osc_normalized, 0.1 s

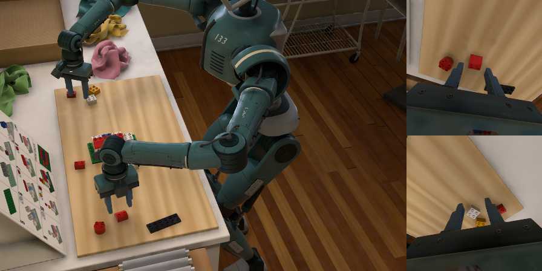R 558 -154 886, -1 0 -100, 85 -52 -1, 46. L 501 372 866, 0 0 -100, -98 -20 0, 47. Base. Camera 584 1429 2035, -22 -72 -66, -96 27 3

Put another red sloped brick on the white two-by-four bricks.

[0.040, -0.146, -0.032, 0.003, 0.002, 0.170, 0.17, 0.000, 0.000, 0.000, 0.000, 0.000, 0.000, 0.15, 0.000, 0.000, 0.000]
